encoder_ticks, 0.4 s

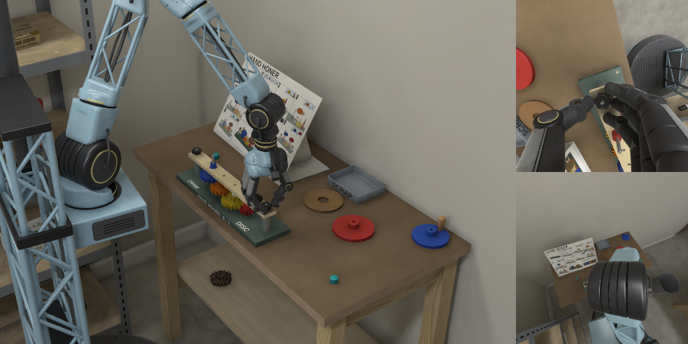R joints -26 25 -55 131 34 39 142, 499 -163 112, 1 0 -100, -97 26 -1, 29, tips 0 -26 177, 30 12 176, 0 26 179, -30 13 176. Torso joints 494. Base. Camera -332 -1745 1321, 39 76 -53, 89 -46 0
1747,2333,1428,3538,2436,2488,3663,29,0,-26,177,30,12,176,0,26,179,-30,13,176,494,0,0,2048

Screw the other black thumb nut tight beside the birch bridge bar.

1748,2333,1428,3538,2435,2488,3661,38,0,-30,176,30,24,177,0,30,178,-30,25,177,494,0,0,2048
